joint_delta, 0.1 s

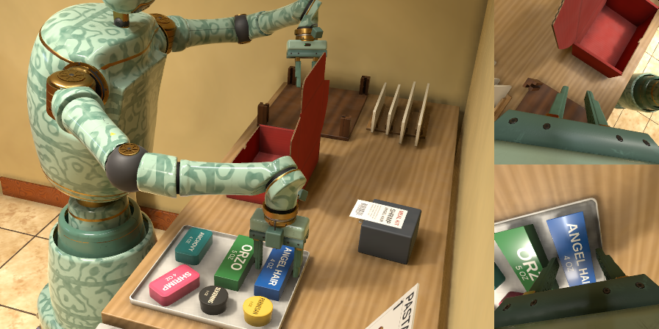R joints 95 45 -82 65 117 -107 -34, 629 -378 29, 0 0 -100, 100 -5 0, 70. L joints 89 57 -53 98 136 -114 5, 553 270 178, 13 -41 -90, -96 -29 0, 32. Torso joints 208. Base. Camera 830 -1368 832, -23 84 -49, 96 27 2

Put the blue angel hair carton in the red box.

R498501501500497503498500 B500500500
